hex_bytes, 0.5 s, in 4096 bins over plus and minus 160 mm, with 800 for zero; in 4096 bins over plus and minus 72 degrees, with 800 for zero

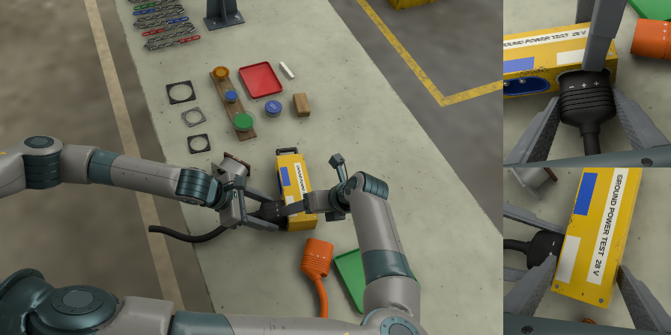R 151 980 492, -38 88 28, 92 32 23, 83. L 70 1006 492, 71 70 9, 13 -1 -99, 69. Camera 1032, 2 84 53, 100 -2 0

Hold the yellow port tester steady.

7FA8837D87D28028007047A27E37FF80A7E87F5893
